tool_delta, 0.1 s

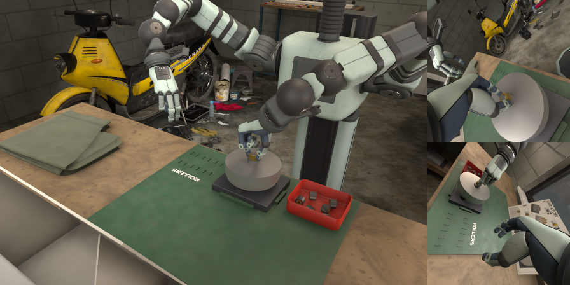R -107 360 788, -1 100 1, 35 1 -94, 45, tips 12 10 104, 20 68 105, 5 68 105, -8 34 55. L 96 415 677, -1 100 0, 68 0 -74, 5, tips 17 -28 104, 13 -53 105, 5 -38 53, -9 -36 47. Base. Camera 519, 0 49 87, 100 -1 0

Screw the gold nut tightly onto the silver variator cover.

R501500500500500500500t499500500i500500500m500500500r500500500 L503501500500501492498t501501500i500499500m500500500r500500500 B500500500
